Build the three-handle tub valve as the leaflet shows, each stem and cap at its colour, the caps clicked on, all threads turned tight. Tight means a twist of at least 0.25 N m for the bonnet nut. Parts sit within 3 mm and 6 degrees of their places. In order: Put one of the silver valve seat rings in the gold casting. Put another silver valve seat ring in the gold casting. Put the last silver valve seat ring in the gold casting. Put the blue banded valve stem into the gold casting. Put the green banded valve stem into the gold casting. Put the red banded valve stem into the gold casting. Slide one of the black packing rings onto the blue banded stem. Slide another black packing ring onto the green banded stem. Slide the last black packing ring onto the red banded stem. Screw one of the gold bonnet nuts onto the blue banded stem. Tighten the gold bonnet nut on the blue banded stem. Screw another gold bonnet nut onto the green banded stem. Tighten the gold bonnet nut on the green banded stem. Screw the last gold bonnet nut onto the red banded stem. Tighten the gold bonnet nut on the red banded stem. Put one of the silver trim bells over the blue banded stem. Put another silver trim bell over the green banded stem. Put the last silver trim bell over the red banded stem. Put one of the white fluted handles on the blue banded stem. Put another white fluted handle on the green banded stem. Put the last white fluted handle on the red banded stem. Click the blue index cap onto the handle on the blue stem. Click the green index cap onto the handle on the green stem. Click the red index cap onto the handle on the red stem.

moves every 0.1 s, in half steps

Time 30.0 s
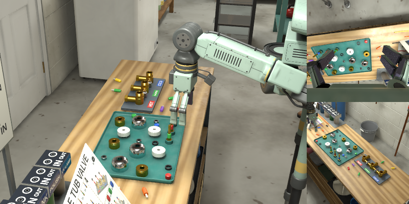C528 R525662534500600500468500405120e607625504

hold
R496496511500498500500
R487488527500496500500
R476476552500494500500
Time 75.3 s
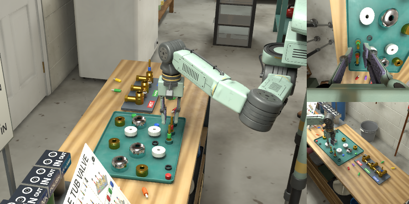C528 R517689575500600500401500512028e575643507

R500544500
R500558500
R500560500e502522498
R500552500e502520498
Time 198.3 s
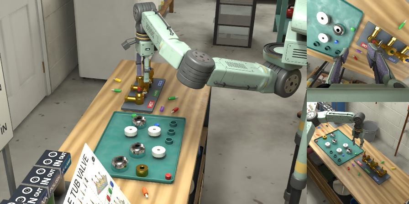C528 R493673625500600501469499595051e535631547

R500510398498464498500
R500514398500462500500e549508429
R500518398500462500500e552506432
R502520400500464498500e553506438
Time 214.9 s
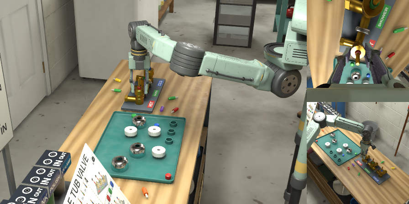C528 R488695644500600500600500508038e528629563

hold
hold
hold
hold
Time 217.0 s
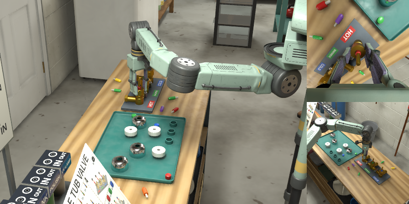C528 R488695644500600500410500457037e525642562

R502500498500612500500
R500500498498608500500e498512500
R500500498498610500500
R500500498500610500500e497508505
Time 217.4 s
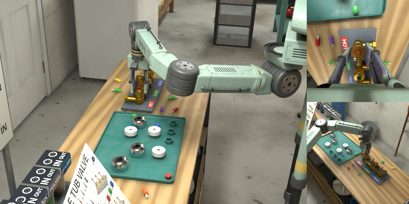C528 R488695644500600500406500534037e525645562

R500500498500610500500
R500500498500610500500e498506502
R500500498500610500500
R500500500500608500500e498506502
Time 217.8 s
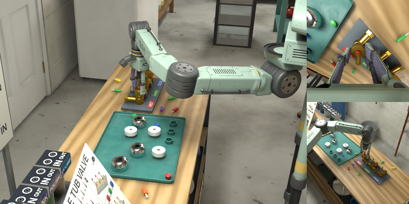C528 R488695644500600500458500591037e524647562

R500500500500612500500
R500500500500610500500e498506502
R500500500500608500500
R500500500500610500500e500502500
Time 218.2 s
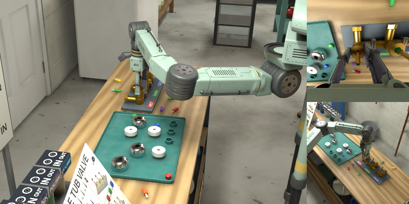C528 R488695644500600500535500594037e524649562

R500500500500606500500
R500500500500588500500
R500500500500566500510e500500500
R500500500500538500500
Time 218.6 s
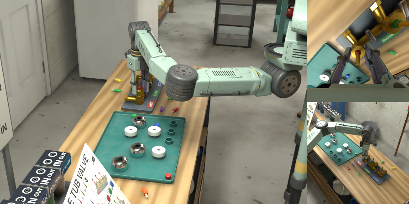C528 R488695644500600500579500562038e524650563

R500500500500514500500
hold
hold
hold
R500500500500456500500
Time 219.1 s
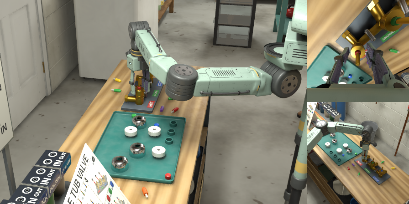C528 R488695644500600500582500557047e524649563

R500500500500412500500
R500500500500392500500e502492498
R500500500500390500500
R500498500500390500500e502492498
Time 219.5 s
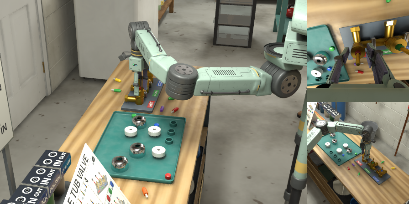C528 R488695644500600500535500594047e524648562

R500500500500392500500
R500500500500392500500e502490498
R500500500500390500500
R500498500498390500500e502486500
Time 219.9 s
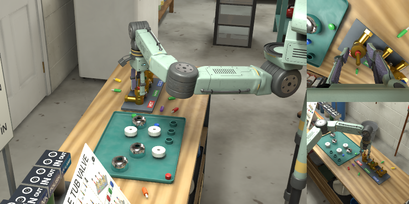C528 R488695644500600500458500591047e524647562

R500500500500392500500
R500500500500390500500e502488500
R500500500500390500500
R500500500500392500500e502486500
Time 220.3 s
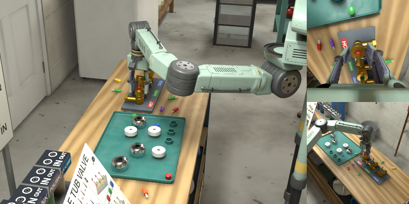C528 R488695644500600500403500525047e525645562

R500500500500390500500
R500500500500390500500e502486500
R500500500500390500500
R500498500500392500500e502484502
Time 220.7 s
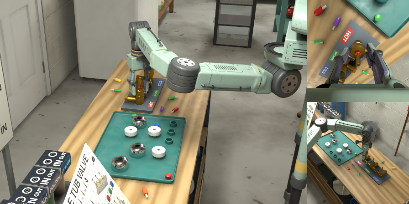C528 R488695644500600500410500457047e525642562

R500500500500392500500
R500500500500392500500e504484499
R500500500502392500500
R500498500500390500500e504482499
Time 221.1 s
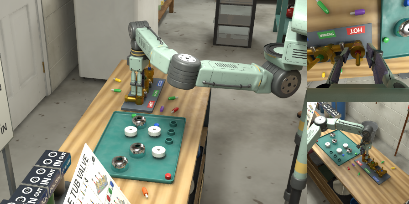C528 R488695644500600500477500403047e526639562

R500500500500392500500
R500500500500392500500e504484499
R500500500500390500500
R500498500500392500500e505476503
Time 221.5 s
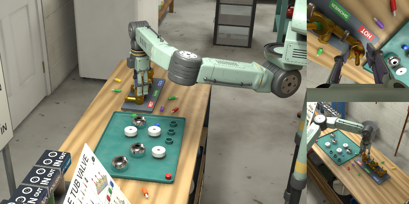C528 R488695644500600500544500410047e526636562

R500500500500392500500
R500498500500392500500
R500500500500394500500e506480501
R500500500500412500500
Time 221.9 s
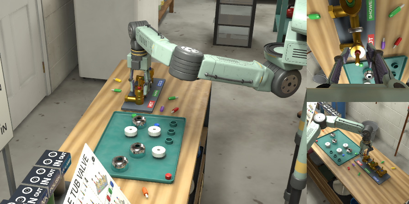C528 R488695644500600500597500477047e527632563

R500500500500434500500
R500500500500462500500
hold
hold
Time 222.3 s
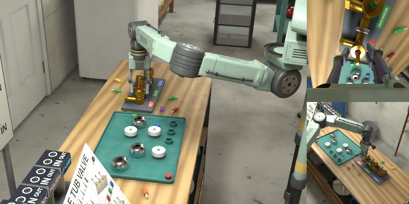C528 R488695644500600500600500508047e528630563

R500500500500500500460
R500500500500500500460
R500500500500500500460
R500500500500500500460
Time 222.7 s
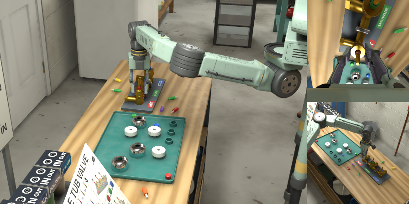C528 R488695644500600500600500508038e528630563

hold
hold
hold
hold
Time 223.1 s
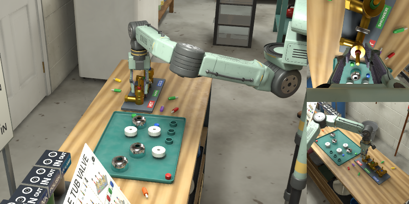C528 R488695644500600500600500508037e528630563

R502500500500544500500e500504498
R502500500500588500500
R502500500500610500500e495518497
R502500500500612500500
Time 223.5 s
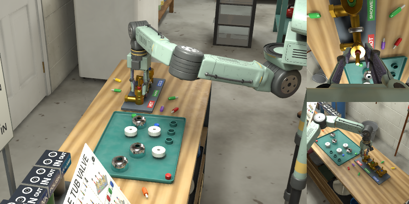C528 R488695644500600500595500469037e527632563

R502500500500610500500e495520497
R502500500500608500500
R502500500500610500500e496518499
R502500500500612500500
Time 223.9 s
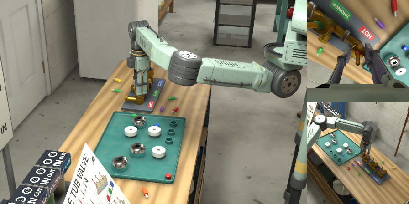C528 R488695644500600500536500407037e526637562

R502500500500612500500e497518496
R502500500500610500500
R502500500500612500500e498512498
R502500498500610498500
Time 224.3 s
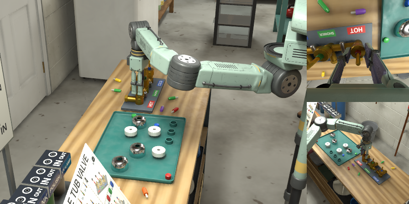C528 R488695644500600500459500409037e525640562

R502500498500612498500e498512500
R502500498500612500500
R502500498500612500500e498510500
R502500498500612500500
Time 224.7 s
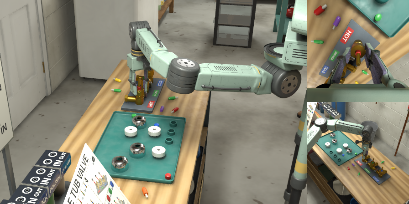C528 R488695644500600500406500466037e525643562

R502500498500608500500e498510500
R500500498498610500500
R500500498498612500500e498508502
R500500498500610500500
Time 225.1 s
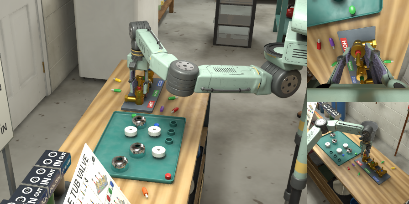C528 R488695644500600500406500533037e525645562

R500500498500610500500e500508498
R500500498500608500500
R500500498500610500500e498504502
R500500500500608500500
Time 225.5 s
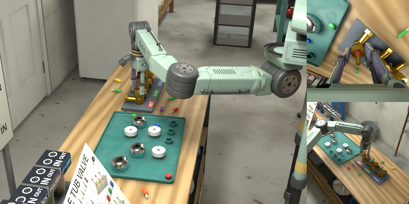C528 R488695644500600500466500594037e524647562

R500500500500612500500
R500500500500610500500e498506502
R500500500500610500500
R500500500500608500500e500500500
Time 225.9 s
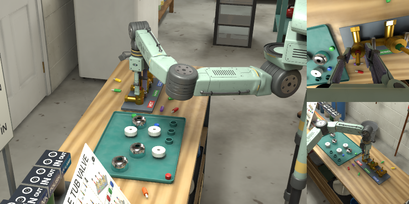C528 R488695644500600500535500594037e524649562

R500500500500588500500
R500500500500570500510
R500500500500538500500
hold
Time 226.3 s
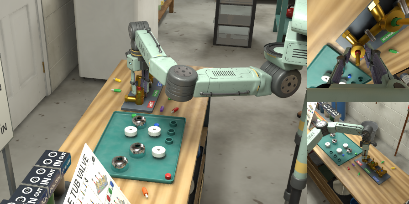C528 R488695644500600500582500557041e524650563

hold
hold
hold
R500500500500458500500
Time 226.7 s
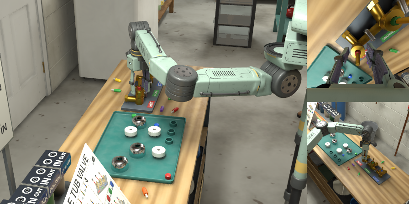C528 R488695644500600500582500557047e524650563

R500500500500416500500e502490498
R500500500500396500500
R500500500500394500500
R500500500500394500500e502494498
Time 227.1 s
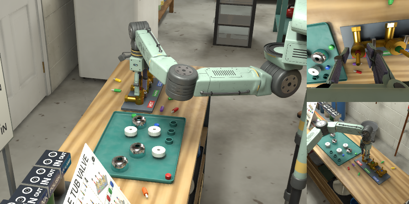C528 R488696644500600500520500598047e524649562

R500500500500394500500
R500498500500396500500e500488502
R500500500500396500500
R500500500500396500500e502492498
